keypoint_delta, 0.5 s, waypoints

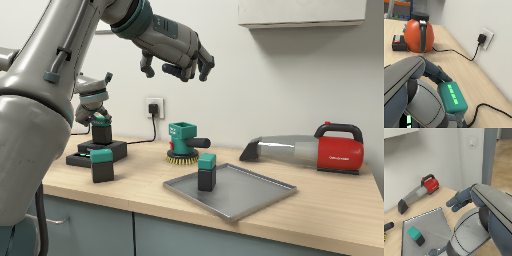R -28 29 588, -3 68 73, 100 1 3, 79, tips 15 1 122, 24 95 121, 6 95 123, -9 31 78, -18 32 70. L -317 217 1095, 29 65 70, 93 -1 -38, 53, tips 15 -14 122, 23 -82 123, 6 -82 123, -8 -28 67, -17 -30 58. Camera 359, 0 22 98, 100 0 0

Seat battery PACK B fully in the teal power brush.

R500500500504500501495500500t500500500m500500500r500500500l501500500 L501491499486499507514499495t503469492i499513500m500519496r499499496l500499499
